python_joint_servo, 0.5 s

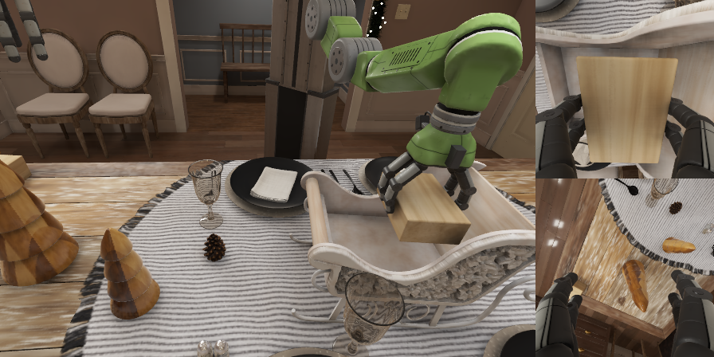R joints -12 84 -23 58 104 166 41, 687 -67 446, 0 0 -100, 26 97 0, 126, tips 18 -74 147, 18 74 147, -18 74 147, -18 -74 147. L joints 56 1 53 56 124 142 16, 339 579 232, 0 0 -100, -61 79 0, 93, tips 18 56 147, 18 -53 147, -18 -53 147, -18 56 146. Torso joints 833. Camera 828 622 548, -64 -52 -56, -65 76 3
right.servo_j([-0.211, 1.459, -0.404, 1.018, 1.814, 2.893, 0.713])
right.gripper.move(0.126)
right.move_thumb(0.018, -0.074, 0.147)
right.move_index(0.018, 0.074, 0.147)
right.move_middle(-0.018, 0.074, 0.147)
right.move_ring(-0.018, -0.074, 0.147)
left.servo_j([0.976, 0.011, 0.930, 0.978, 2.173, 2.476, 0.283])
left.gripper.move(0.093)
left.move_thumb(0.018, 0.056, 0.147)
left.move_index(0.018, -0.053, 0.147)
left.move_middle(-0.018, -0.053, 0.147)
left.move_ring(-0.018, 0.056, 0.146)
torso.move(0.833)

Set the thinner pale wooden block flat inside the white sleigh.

right.servo_j([-0.210, 1.460, -0.407, 1.021, 1.810, 2.897, 0.708])
left.servo_j([0.979, 0.076, 0.656, 1.022, 2.382, 2.181, 0.491])
left.gripper.move(0.078)
left.move_thumb(0.018, 0.019, 0.144)
left.move_index(0.018, 0.001, 0.135)
left.move_middle(-0.018, 0.001, 0.135)
left.move_ring(-0.018, -0.002, 0.134)
